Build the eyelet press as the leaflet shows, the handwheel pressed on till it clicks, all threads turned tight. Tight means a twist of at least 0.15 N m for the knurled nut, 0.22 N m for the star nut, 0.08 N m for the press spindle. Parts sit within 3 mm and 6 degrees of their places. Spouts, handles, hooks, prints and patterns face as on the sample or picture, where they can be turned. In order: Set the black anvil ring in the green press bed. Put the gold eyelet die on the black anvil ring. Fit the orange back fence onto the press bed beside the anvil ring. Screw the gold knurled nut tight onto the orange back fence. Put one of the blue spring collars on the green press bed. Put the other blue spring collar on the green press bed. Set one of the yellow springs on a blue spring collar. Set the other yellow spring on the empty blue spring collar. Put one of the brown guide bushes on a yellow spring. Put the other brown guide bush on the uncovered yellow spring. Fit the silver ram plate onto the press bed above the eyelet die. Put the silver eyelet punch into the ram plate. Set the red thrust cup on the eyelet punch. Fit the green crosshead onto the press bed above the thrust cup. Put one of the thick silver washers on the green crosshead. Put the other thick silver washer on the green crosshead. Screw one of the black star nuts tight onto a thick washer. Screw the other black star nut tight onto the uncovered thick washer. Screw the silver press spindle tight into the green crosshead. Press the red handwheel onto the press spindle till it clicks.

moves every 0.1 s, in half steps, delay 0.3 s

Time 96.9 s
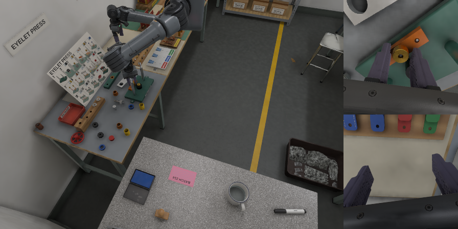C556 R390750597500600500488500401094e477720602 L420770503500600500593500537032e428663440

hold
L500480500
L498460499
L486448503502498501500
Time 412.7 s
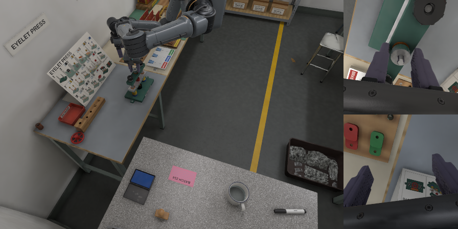C556 R397750561500600500512500401094e480719587 L431737499500600500401500487036e455640436

L502502501500426500500e499498502
L500500500500466500500e496480509
L498500499500528500500
L500500500500582500500
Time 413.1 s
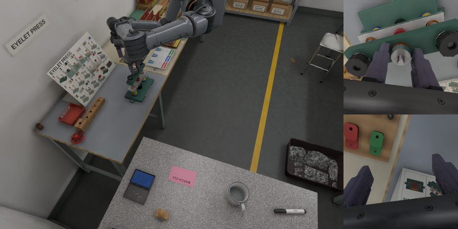C556 R397750561500600500512500401094e480719587 L431737499500600500439500420036e455640436

L502500501500606500500e498478506
L500500500500610500500e499488504
L500500500500608500500
L500500500500608500490
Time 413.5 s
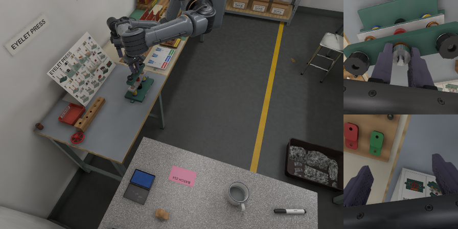C556 R397750561500600500512500401094e480719587 L431737499500600500417500444026e454635437

L500500500500610500500e497476514
L500500500500610500500
L500500500500610500500
L500500500500610500500
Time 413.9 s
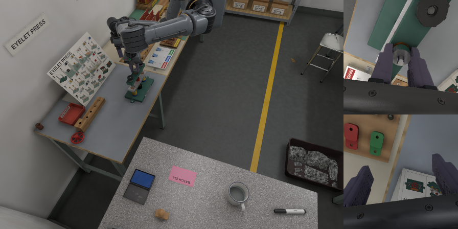C556 R397750561500600500512500401094e480720587 L431738499500600500403500524026e454632439

L499500502500608500500e495474517
L499500502500610500500
L499500502500610500500
L499500502500608500500e497474518
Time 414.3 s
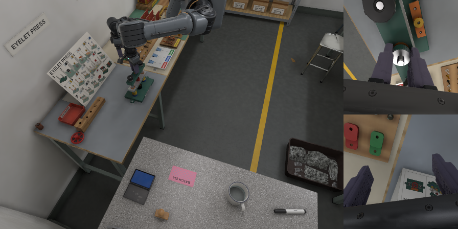C556 R397750561500600500512500401094e480720587 L431738499500600500453500588026e453628441

L499500502500608500500e497480512
L499500502500610500500e499494504
L499500502500610500500e500504494
L499500502500610500500
